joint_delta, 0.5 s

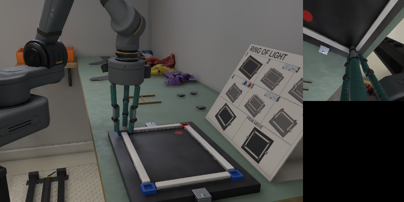R joints 1 84 17 123 -13 51 -38, 244 -276 48, 0 7 -100, -87 -50 -3, 32. Torso joints 718. Base. Camera -425 -749 381, 83 47 -30, 50 -87 0

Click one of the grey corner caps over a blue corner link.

R467530480539515425529491 B500500500
